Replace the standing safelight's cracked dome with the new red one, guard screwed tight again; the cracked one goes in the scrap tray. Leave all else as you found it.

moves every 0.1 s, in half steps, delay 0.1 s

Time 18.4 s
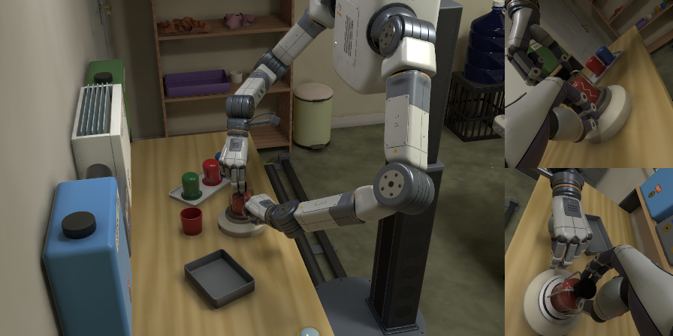C531 R490715591500600500493500400027t515526624i523570625m506565625r490543556l478542551e515665693 L502733574470587539539548422000t515457624i524447625m506449625r490459560l478460555e578660497

R500504502500396500500i499489498 L515426438485474492500t499516502i501485502m500484503r500500502l501500502
R500502502500394500500 L509432436481470491500t499532501i501474501m501471501l501501503
R498502501502392500500 L507438438481468491500t500534500i501469500m500470500r500500502
R498502501502394500500 L505448446485472492500i499478498m499477498r500500502l500500502
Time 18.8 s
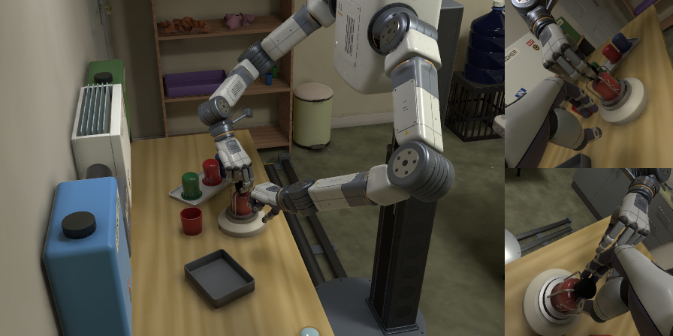C531 R490715591500600499563500422026t514526624i523570626m506566625r490543556l478542551e502656684 L505718560468592522556537426035t515478626i525429627m507428627r490459562l479461557e580641482

R500502502502394500500 L506460456489478495500m499489499r500500502l500500502
R500502502502394500500t502516496 L504476474493486496500r500500502
R500502502501394502500 L502490490t500501500i500499500
R498502501501394502500 Lr500501501
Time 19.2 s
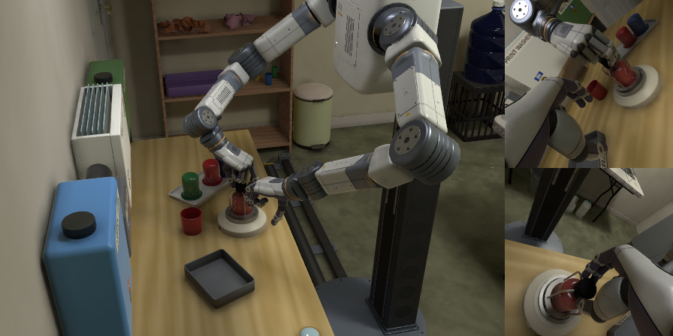C531 R490715591501600500599499487026t514526624i523570626m506566625r490543556l478542551e496651665 L506711552469595511567530432067t515494624i524412625m506413626r490459565l478461559e578627476

R498502501501396502500
R498502501500404502500e495470433
R498502501500420500500
R498502501500446500500
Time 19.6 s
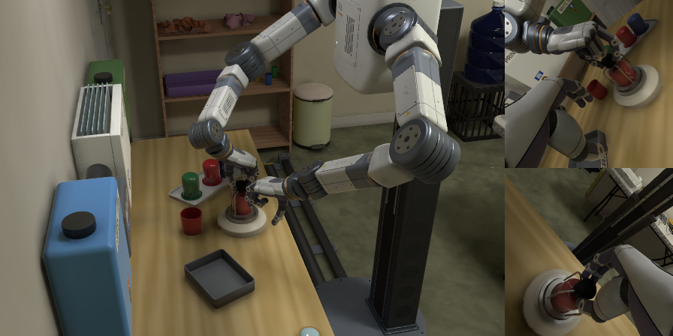C531 R490715591500600500584500555027t514526624i523570626m506566625r490543556l478542551e494645648 L506711552469595511567530432067t515494624i524412625m506413626r490460566l478461560e578626476

R498502501500474502500
hold
hold
R498502501500504500500t503513497i499493498m500494498
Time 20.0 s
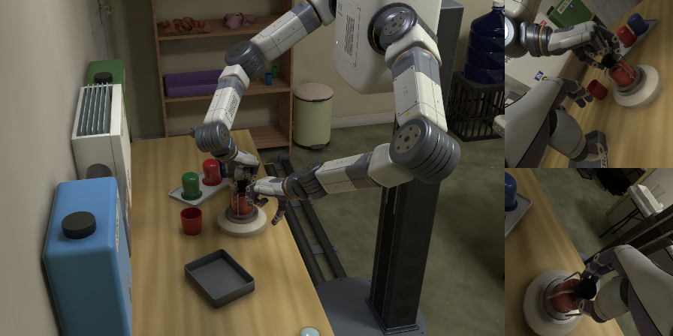C531 R490715591500600500572500569026t513526624i523569626m506566625r490543556l478542551e494643644 L506711552469595511567530432067t515494624i524412625m506413626r490460566l478461560e578626476

R498500501500510500500t501504499i500498499m500498499
R498498501498522500500t500499500i500501500m500501500
R500494502498538501500t500496500i500506501m500503500
R500494500500568502500t501495500i500507501m500504500
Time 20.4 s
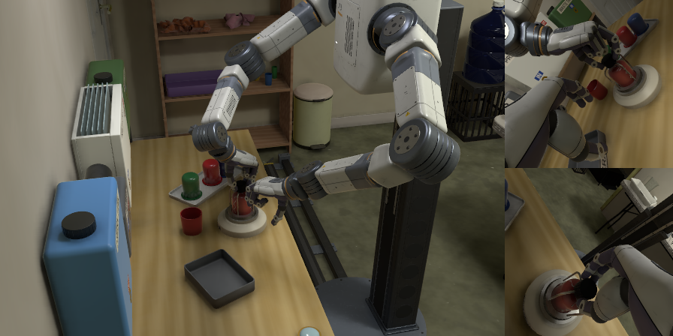C531 R490715591500600500579500561028t513525624i523569625m506568626r490543556l478542551e494643645 L506711552469595511567530432067t515494624i524412625m506413626r490460566l478461560e578626476

R500498500500594500500t501495500i500504500m500506499r500499502l501498502
R500500500498608500500t502497500m500504500r500498506l500499502e503528583
R500500500498610500500t501499500r500500505l501498506
R500500500498610500500t501500500r500499503l500500504
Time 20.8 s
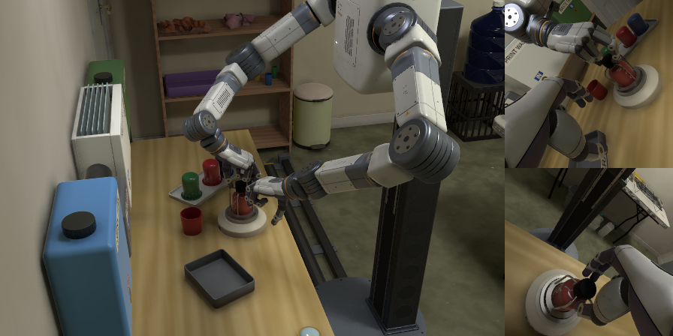C531 R490714591499600501600501499039t514520624i523574625m506573625r490541560l478540553e494648657 L506711552469595511567530432067t515494624i524412625m506413626r490460566l478461560e578626476

R502500500500612500500r500500502l500500502
R502498500500608500500r500500502l500500502e529526602
R500500500498610500500r500500502
R500500498498608501500r500500502
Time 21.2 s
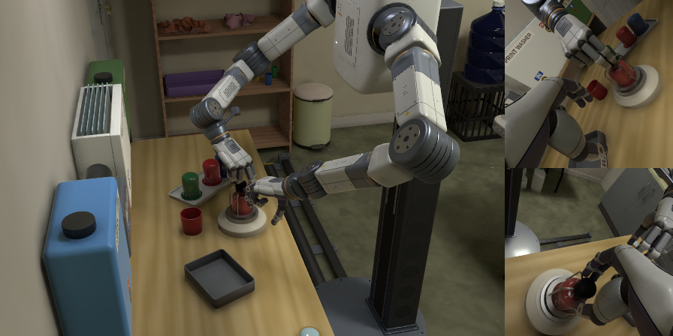C531 R490714591500600502570501428039t515520624i523574625m506574626r490541563l478540557e499654677 L506711552469595511567530432067t515494624i524412625m506413626r490460566l478461560e578626476

R502500499498606501500r500500502l501500501
R502498499498604501500r500500502l501500501
R502498499498604501500
R502500499500604502500r500499501l500499501e580560509
